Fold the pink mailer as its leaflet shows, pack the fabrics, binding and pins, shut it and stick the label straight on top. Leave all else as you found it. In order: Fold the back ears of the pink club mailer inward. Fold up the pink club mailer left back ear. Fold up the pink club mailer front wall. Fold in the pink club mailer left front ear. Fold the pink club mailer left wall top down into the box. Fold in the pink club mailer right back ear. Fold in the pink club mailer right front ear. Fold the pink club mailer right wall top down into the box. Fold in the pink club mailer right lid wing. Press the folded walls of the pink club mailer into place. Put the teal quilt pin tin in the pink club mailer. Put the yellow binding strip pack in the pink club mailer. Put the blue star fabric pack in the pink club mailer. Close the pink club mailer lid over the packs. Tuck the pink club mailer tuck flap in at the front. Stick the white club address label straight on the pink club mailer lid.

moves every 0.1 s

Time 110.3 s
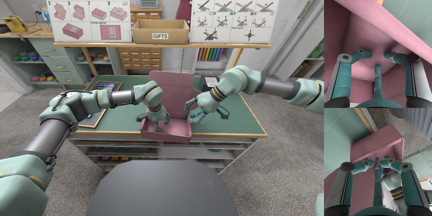C546 R534608340450586504422457454018t500482644i514508643m486508643e623555297 L499633346514599507420506560036t500523643i521488643m474485646e424574321 E500546

R499500497490527530500t500511496i487492493m513492493
R499501496491525529500t500501500i499500500m501499500
R499505497493518521500t500507497i492495496m509495496
R499509498t500493504i509505506m491505506
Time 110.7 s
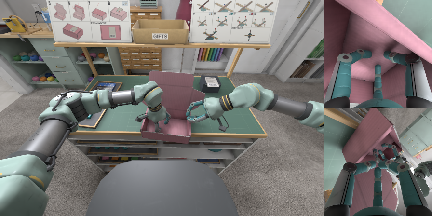C546 R533608339425565515434427485007t500486644i509505642m491505643e631565286 L499633347513599507420506560036t500523643i521488643m474485646e424574321 E500546

R499512500t500495503i507504504m493505504
R499513501500501501500
R499514500
R499513500
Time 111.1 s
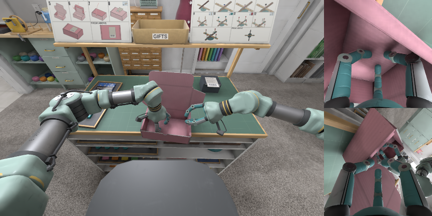C546 R533612340423562517436424487020t500482646i516509646m485509646e631568284 L499633347514599507420506560036t500523643i521488643m474485646e424574321 E500546

R499510499m499500500
Rt500495502
R498505499t500492503
Rt500490504
